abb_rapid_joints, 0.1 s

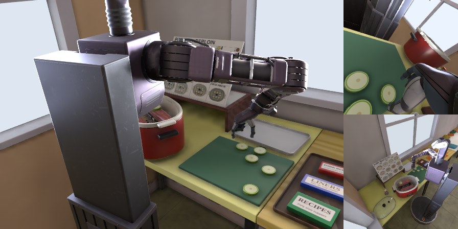R joints 70 56 -102 84 123 -65 -106, 405 -233 72, 0 0 -100, -46 89 0, 39, tips 13 4 104, 12 75 105, 5 36 63, -8 34 56, -18 33 49. Torso joints 802. Base. Camera -515 -519 628, 75 50 -43, 52 -85 -8
MoveAbsJ [70.5,56.1,-102.2,83.6,122.5,-65.0,-105.8], vmax, fine, tool0;
g_MoveTo 39.4;
Set_thumb [12.5,3.6,104.2];
Set_index [12.3,74.8,105.2];
Set_middle [5.5,36.5,62.6];
Set_ring [-8.5,33.6,55.8];
Set_little [-18.4,33.2,49.5];
Set_torso [801.7];
Set_base [0.0,0.0,0.0];

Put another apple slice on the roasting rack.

MoveAbsJ [69.2,55.3,-102.0,82.0,122.6,-64.5,-106.9], vmax, fine, tool0;
g_MoveTo 39.9;
Set_thumb [12.6,3.0,104.1];
Set_index [12.3,75.7,105.2];
Set_middle [4.7,36.8,62.5];
Set_ring [-8.5,33.6,55.4];
Set_little [-17.5,33.3,49.0];
Set_base [0.0,0.2,0.0];
